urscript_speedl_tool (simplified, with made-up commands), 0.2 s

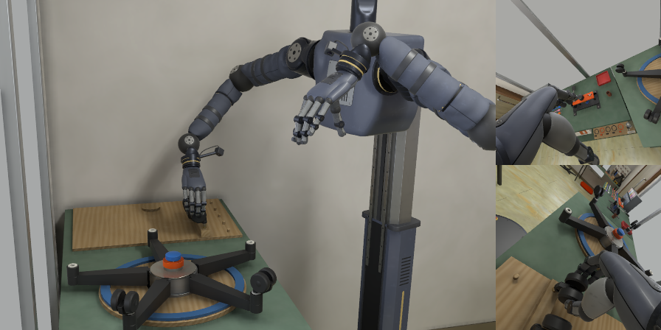R -149 692 1945, 0 100 0, 24 0 -97, 44, tips 16 18 124, 21 76 125, 4 77 125, -12 76 122, -28 74 109. L 157 288 1290, 0 100 0, 86 0 52, 96, tips 15 12 123, 21 -106 124, 4 -106 125, -13 -107 122, -28 -104 102. Base. Camera 796, 0 27 96, 100 -2 0

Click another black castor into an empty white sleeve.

right: speedl(in_tool([-0.072, 0.029, -0.087, 0.00, -0.03, 0.60]), a=5)
right: rq_move(177)
right: set_thumb([0.000, 0.000, 0.000])
right: set_index([0.000, 0.000, 0.000])
right: set_middle([0.000, 0.000, 0.000])
right: set_ring([0.000, 0.000, 0.000])
right: set_little([0.000, 0.000, 0.000])
left: speedl(in_tool([0.000, 0.000, 0.000, 0.00, 0.00, 0.00]), a=5)
left: rq_move(0)
left: set_thumb([0.000, 0.000, 0.000])
left: set_index([0.000, 0.000, 0.000])
left: set_middle([0.000, 0.000, 0.000])
left: set_ring([0.000, 0.000, 0.000])
left: set_little([0.000, 0.000, 0.000])
set_base([0.000, 0.000, 0.00])
